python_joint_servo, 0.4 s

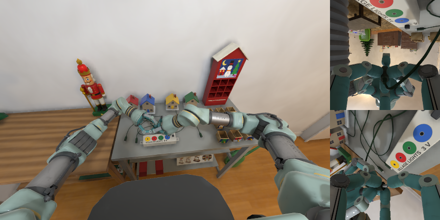R joints 65 38 -80 118 -143 64 65, 491 -15 131, 34 58 -74, -94 12 -33, 13, tips 0 -15 132, 11 6 132, -14 8 133. L joints 59 14 -57 49 -96 117 -13, 496 -7 141, -52 -79 -31, 80 -33 -50, 8, tips 0 12 132, 11 -6 133, -10 -6 132. Torso joints 419. Base. Camera 109 -10 638, 72 -8 -69, -11 -99 0
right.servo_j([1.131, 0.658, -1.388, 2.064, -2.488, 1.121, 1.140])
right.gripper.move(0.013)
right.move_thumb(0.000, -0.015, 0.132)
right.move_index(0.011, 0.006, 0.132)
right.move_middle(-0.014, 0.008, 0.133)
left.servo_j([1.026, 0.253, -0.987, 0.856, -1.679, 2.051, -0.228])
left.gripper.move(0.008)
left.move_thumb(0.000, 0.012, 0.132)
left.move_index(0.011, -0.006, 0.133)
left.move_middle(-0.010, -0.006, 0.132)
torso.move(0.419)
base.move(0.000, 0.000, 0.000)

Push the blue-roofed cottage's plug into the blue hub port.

right.servo_j([1.144, 0.698, -1.378, 2.105, -2.460, 1.128, 1.128])
right.gripper.move(0.023)
right.move_thumb(0.000, -0.019, 0.132)
right.move_index(0.016, 0.009, 0.132)
right.move_middle(-0.017, 0.010, 0.133)
left.servo_j([1.024, 0.255, -0.985, 0.863, -1.679, 2.047, -0.224])
left.gripper.move(0.000)
left.move_thumb(0.000, 0.007, 0.129)
left.move_index(0.003, -0.001, 0.127)
left.move_middle(-0.003, -0.002, 0.127)
